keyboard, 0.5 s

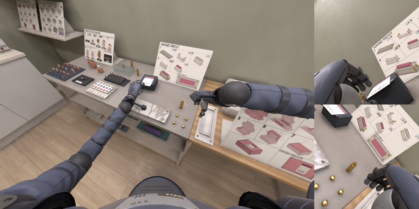R 204 400 325, 0 100 0, -1 0 100, 62, tips 15 8 124, 21 86 125, 4 85 126, -13 86 121, -27 87 110. L -105 480 578, 22 58 79, -17 82 -55, 26, tips 15 -26 125, 21 -68 126, 4 -67 126, -13 -68 121, -27 -70 110. Base. Head 0 49. Camera 1373, 0 75 66, 100 0 0

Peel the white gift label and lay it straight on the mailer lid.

L> d4 f11 w12 i4 l1
